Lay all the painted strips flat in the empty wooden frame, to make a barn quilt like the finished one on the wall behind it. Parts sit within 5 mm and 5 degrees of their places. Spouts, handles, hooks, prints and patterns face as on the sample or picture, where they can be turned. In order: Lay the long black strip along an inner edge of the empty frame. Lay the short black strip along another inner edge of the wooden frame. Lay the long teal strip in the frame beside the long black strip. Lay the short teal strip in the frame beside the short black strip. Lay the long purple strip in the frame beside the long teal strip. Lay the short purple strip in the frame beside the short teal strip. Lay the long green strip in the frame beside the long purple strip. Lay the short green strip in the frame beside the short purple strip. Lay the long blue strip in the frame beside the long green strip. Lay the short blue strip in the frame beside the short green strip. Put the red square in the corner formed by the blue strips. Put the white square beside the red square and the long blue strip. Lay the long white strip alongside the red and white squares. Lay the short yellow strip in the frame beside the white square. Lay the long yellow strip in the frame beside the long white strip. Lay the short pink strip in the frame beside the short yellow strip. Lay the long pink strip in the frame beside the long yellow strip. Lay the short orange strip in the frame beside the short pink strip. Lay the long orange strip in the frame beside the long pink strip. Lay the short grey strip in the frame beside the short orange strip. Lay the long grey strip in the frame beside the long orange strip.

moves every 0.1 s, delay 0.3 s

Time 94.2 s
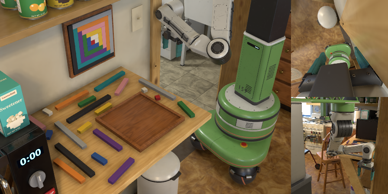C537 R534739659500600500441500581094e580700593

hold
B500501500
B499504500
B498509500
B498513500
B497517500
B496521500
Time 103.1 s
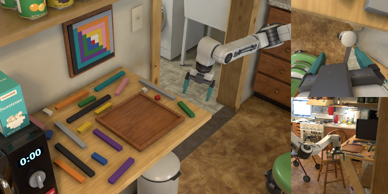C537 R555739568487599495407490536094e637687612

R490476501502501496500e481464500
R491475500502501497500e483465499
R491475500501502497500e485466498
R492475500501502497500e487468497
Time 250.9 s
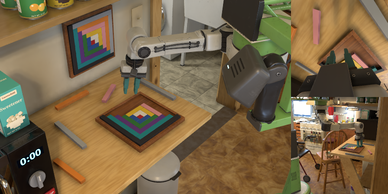C537 R481718546490599497599511506031e569657541

R481509516501513496500
R490508510501508498500
R496506504
R500503501
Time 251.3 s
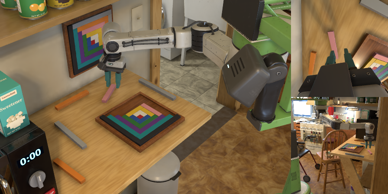C537 R466721558499600499596501474031e549656538

hold
hold
R500500500
hold
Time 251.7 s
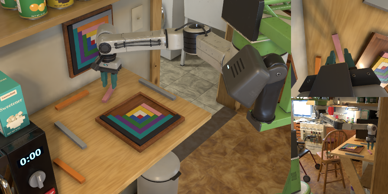C537 R464723559500600500595500469031e547656538

hold
R499503499500498500500
R497507497500497500500
R497508497500497500500
R498508498501498500500
R499509500
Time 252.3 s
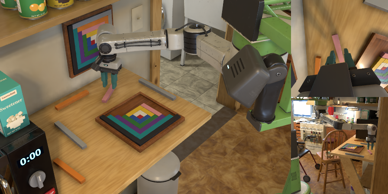C537 R464723559500600500595500470031e547657538

R499511500500499500500
R499509500
R500505499
R500502500
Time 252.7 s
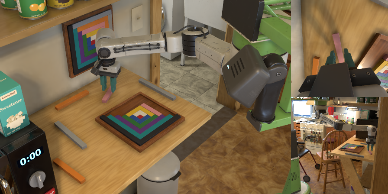C537 R463728558500600500596500473031e545659536

hold
hold
hold
R500499500500500500470
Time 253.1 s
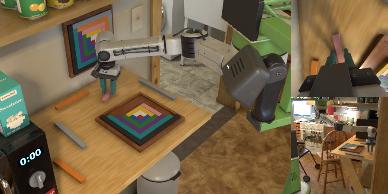C537 R463730558500600500596500474031e545660536

hold
hold
hold
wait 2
R501496499
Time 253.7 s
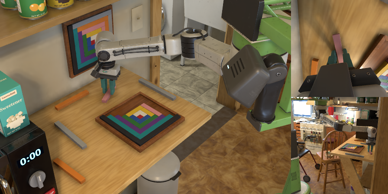C537 R462730558500600500596500474020e545660536

R501488499
R503480497499503499500
R508475491498507498500
R517477481497512496500
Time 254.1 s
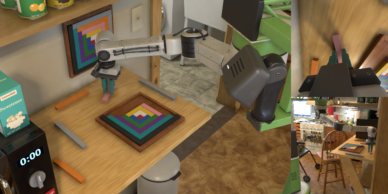C537 R463728558500600500596500474019e546659536

R526482469496516495500e522495507
R532489461495519493500e526498506
R535496459495520492500e526504504
R533501462495518493500e524506503
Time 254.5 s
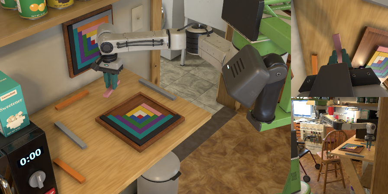C537 R469719551504600496591495459019e552656539

R528503467496515493500
R522504474497512494500
R514506482498508496500
R508506490499505498500
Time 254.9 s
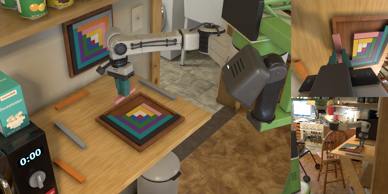C537 R483718535512599488576483437019e562658540

R504504496
R501502499
hold
hold
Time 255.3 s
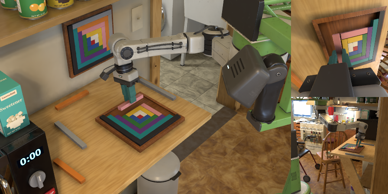C537 R487720530515598486570479431019e564660540

hold
R499507499500499500500
R499513498
R499514497
R499510498
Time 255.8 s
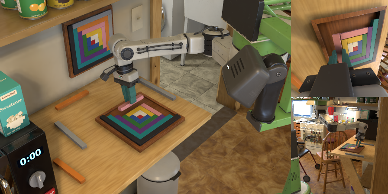C537 R487721530515598486570480432019e564661540

R500507496
R502504495
R502502496
R501501498
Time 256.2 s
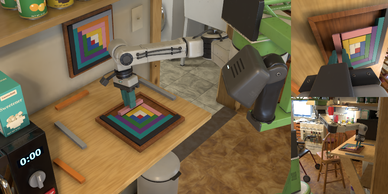C537 R486726529515598486571479432019e564664539

R499501499
R499501501
hold
hold
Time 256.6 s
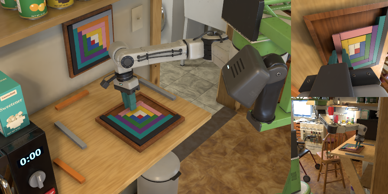C537 R487727528515598486570480432019e564665539

hold
R500501500500500500511
hold
hold
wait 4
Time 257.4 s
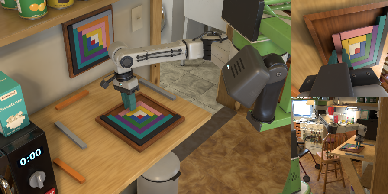C537 R487727528515598486571479432019e564665539

hold
R500495500500499501500
R499487499500498501500
R495480492500494501500
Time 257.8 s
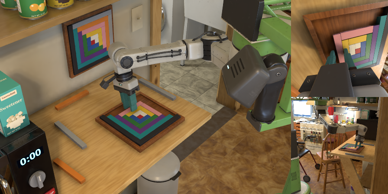C537 R487728528515598486571479432030e564665539

R488479481499487503500
R481482470499480505500
R475488460499475505500e473495497
R470493453499472505500e467495495
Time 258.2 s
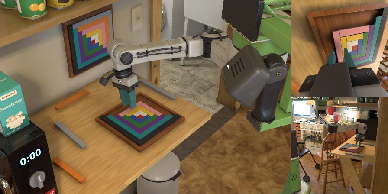C537 R484721524514598487577481440030e562662539

R469495451499472506500
R470497451499472506500
R469498451500472505500
R469499451500471505500
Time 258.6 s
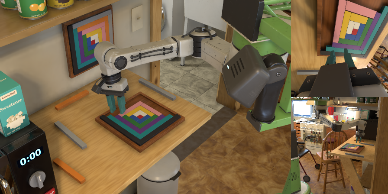C537 R473717506511599490596487474030e549661537

R469500451500471505500e458496482
R470501451500472505500e458495479
R469501452501472504500e457496475
R469502452501472504500e458497472
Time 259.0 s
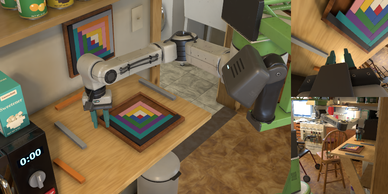C537 R460717485507600494599494516030e531660530

R470504452502472504500e459497469
R472505455502474504500e464497469
R476507462501477503500e471499472
R482509472501483502500e480501478
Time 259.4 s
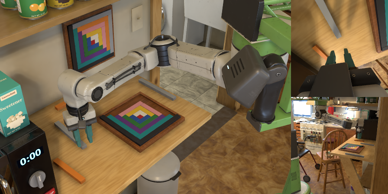C537 R449717467504600497587498550030e518659522

R489510482501488502500
R495508491500493501500
R498505497
R499502499
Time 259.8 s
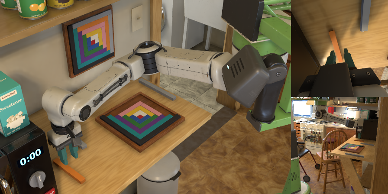C537 R439721451500600500566500575030e504659508

hold
hold
hold
R501507500
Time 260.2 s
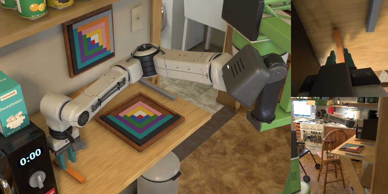C537 R439723450500600500564500576030e503660507

R501514499500499500500
R500515499
R500512500
R501508500
R501505500
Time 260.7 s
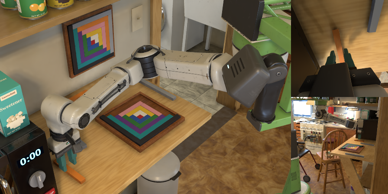C537 R439726450500600500564500577030e503661507

R500502500
hold
hold
hold
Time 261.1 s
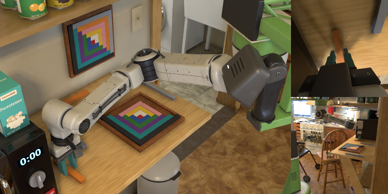C537 R439730450500600500564500577030e504664506

R500499500500500500470
hold
hold
hold
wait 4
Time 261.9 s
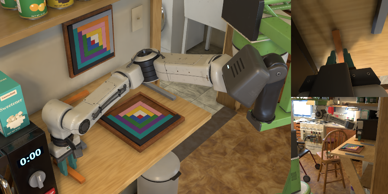C537 R439730450500600500564500577020e504664506

R500495500
R501486500
R504476504500500501500
R510468511
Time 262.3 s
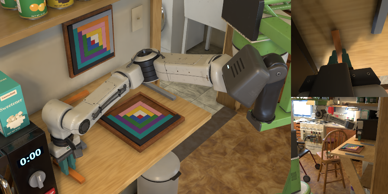C537 R439729450500600500564500577019e504663506

R519469522498501501500e520485527
R531477535498501502500
R539486543497501502500
R542492546497501502500
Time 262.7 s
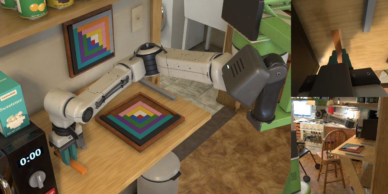C537 R441719453499600499564501577019e505660510

R542496547498502502500e559502536
R542497547498501501500e560499531
R542498547498501501500e562499526
R542499547498501502500e565501521
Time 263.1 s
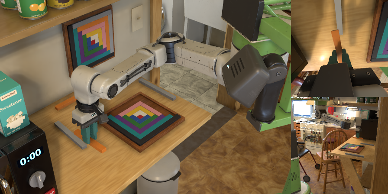C537 R457714471495600495565507576019e524659526

R542500547498501502500e567502516
R542500547497501502500e567501510
R542502547497501501500e566500505
R542502547498501501500e564500500
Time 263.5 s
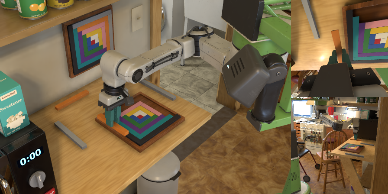C537 R477713494491599492566512574019e558659540

R542503546498501502500e561500495
R542504546498501502500e558501491
R538506543498501502500e550501489
R532508537498501501500e538500490
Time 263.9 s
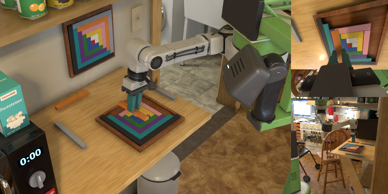C537 R494714514488599488567517573019e585659540

R524510527499501501500
R515511517
R507510508
R503507503
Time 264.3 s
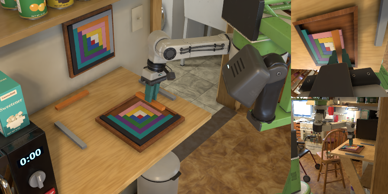C537 R508717530486598486567520571019e603660536

R501503501
R500501500499500500500
R500500500
hold
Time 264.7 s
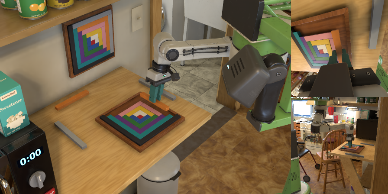C537 R510720532486598486567520571019e605662535

hold
R501506499
R501512498500501500500
R501514498
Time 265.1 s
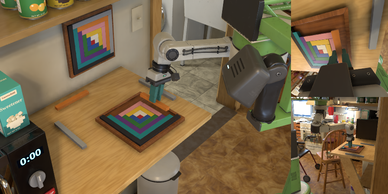C537 R510721532486598485567521571019e605662535

R501511497
R500507496
R499504495
R499502496
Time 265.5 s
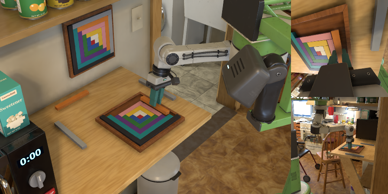C537 R511725531485598485568521570019e605665534

R499501497
R500501499
R501501501
hold
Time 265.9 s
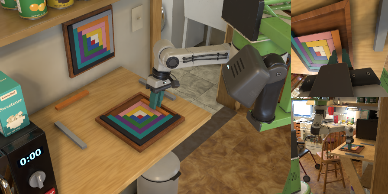C537 R510727530485598485568521570019e605666533

hold
R500500500
hold
hold
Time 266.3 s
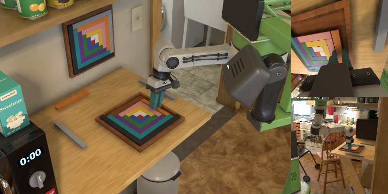C537 R511727530486598485568521570019e605666533

hold
hold
R500501500
hold
hold
R500501500501500500511
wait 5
R499495500500499500500
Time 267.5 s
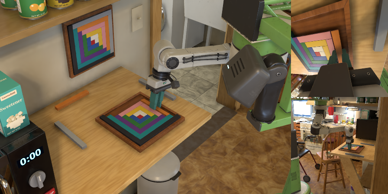C537 R511727530486598485568520570021e605666533

R498486500500497501500
R489480502502492501500
R476479504505485502500
R460483507508479502500
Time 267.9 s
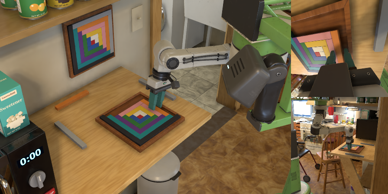C537 R510726530486598485567521571030e605665534

R447489509509473503500
R440493510510470502500e439485514
R438495510510470502500e437483510
R438497510511470502500e438486504
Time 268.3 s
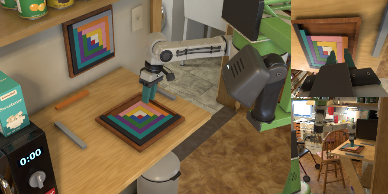C537 R498718532486598490548516587030e589660539

R437499510511469501500e438490498
R437500510511469500500e438488494
R438502510510469500500e437491489
R438503510510469499500e439491484
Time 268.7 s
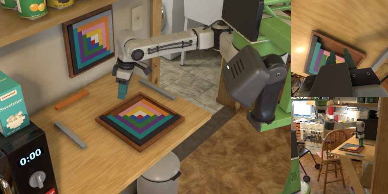C537 R472717536486599498505503600030e562654541

R438503511511469499500e436494478
R442505510510472498500e441498473
R452508508509476498500e450499473
R465512507507481499500
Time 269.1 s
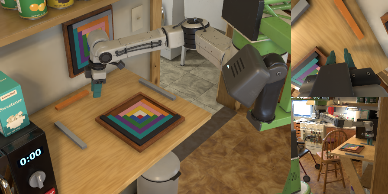C537 R445718540487599506460489591030e535650534

R478512506505487499500
R489510505503493499500
R496507502501497500500
R499503501
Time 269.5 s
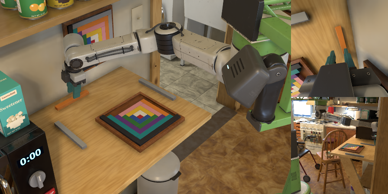C537 R427721542486598512433482572030e518651524

hold
hold
hold
hold
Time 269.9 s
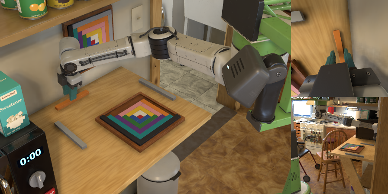C537 R425724543486598513430481568030e517652523

R499507502
R498514503
R498515502500499500500
R499511502
R499508502
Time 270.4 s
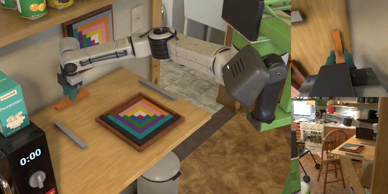C537 R424726544486598513430481569030e516654522

R499505501
hold
R500500500
hold
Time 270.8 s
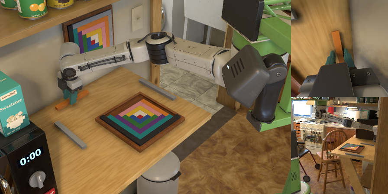C537 R424730544486598513429481568030e515656520

hold
R501500500500500500470
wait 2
R500499500
hold
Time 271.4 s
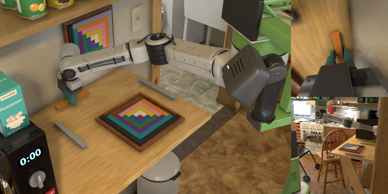C537 R424731544486598513429481568030e515656520

hold
hold
hold
R501495499
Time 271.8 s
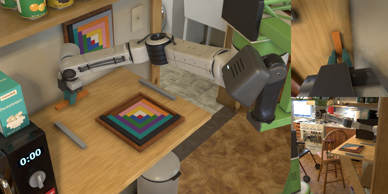C537 R424731544486598513429481568020e515656520

R502486498
R508476497
R517469495
R528471495500502500500
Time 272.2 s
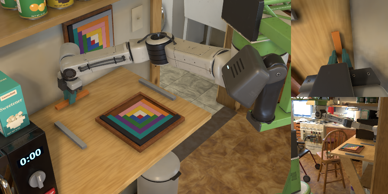C537 R424729544486598513429481568019e515656520

R539479495499505500500e540485527
R538489496496513499500
R527495498493524499500
R514499497492531499500
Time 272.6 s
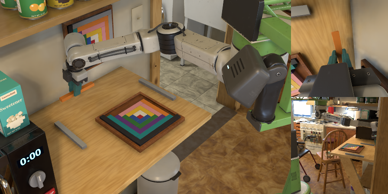C537 R435717542486598514432480570019e528649531

R511501498492533499500
R511500498493534498500e502501500
R511499499494534498500
R510499498494533497500
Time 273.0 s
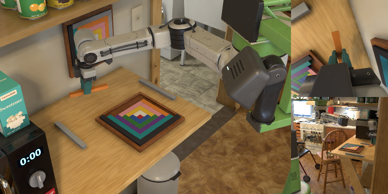C537 R443716541491599508465489593019e534650534

R511500498494533497500
R511500498495533496500
R510500498496533496500e502501500
R510499498497533496500e501498501
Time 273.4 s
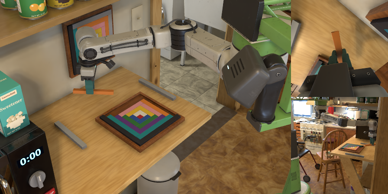C537 R448716541498600502513498599019e535651534

R511499499497534495500e502499501
R511499499497534494500e502502500
R511499498498533494500e501502500
R510499498499533494500e502499501
